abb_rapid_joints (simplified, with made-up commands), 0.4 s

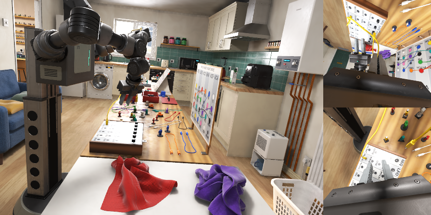R joints 110 41 -116 106 -61 39 25, 450 -221 972, -34 36 -87, 72 69 0, 27. L joints 113 18 -103 115 -37 -5 122, 493 -73 1082, 25 -66 -71, 94 34 1, 3. Torso joints 704. Base. Camera 716 -1257 1215, -8 97 -23, 99 10 10
T_ROB_R: MoveAbsJ [110.4,40.5,-116.0,105.7,-61.2,39.2,25.2], v10, fine, tool0;
T_ROB_R: g_MoveTo 27.2;
T_ROB_L: MoveAbsJ [113.5,17.5,-102.5,115.0,-36.7,-5.3,121.8], v10, fine, tool0;
T_ROB_L: g_MoveTo 2.7;
Set_torso [704.5];
Set_base [0.0,0.0,0.0];

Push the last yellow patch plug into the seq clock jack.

T_ROB_R: MoveAbsJ [106.3,38.8,-109.5,100.8,-56.5,33.0,47.6], v200, fine, tool0;
T_ROB_R: g_MoveTo 44.4;
T_ROB_L: MoveAbsJ [113.4,17.5,-102.6,115.0,-36.6,-5.4,121.7], v10, fine, tool0;
T_ROB_L: g_MoveTo 0.0;
